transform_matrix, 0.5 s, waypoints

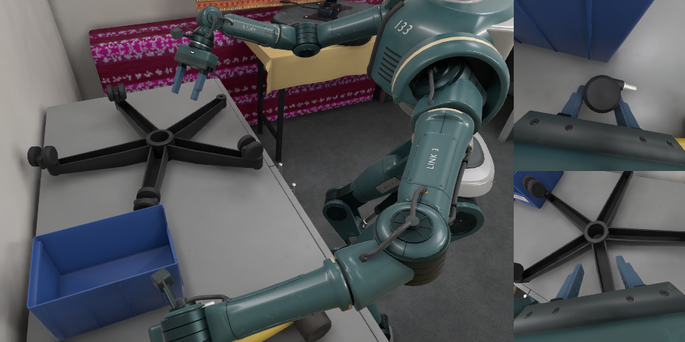R 639 -8 924, 23 58 -78, 93 -38 -1, 59. L 438 574 798, 26 -41 -87, -84 -54 0, 50. Base. Camera 259 849 1436, 15 -74 -66, -98 -20 0
right matrix: 0.298 0.927 0.229 0.639 0.722 -0.376 0.581 -0.008 0.625 -0.008 -0.781 0.924; gripper: 0.059
left matrix: 0.470 -0.844 0.259 0.438 -0.737 -0.537 -0.410 0.574 0.485 0.002 -0.874 0.798; gripper: 0.050
base: 0.000 0.000 0.000

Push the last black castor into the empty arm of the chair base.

left matrix: 0.415 -0.886 0.208 0.416 -0.773 -0.463 -0.433 0.560 0.480 0.019 -0.877 0.840; gripper: 0.040
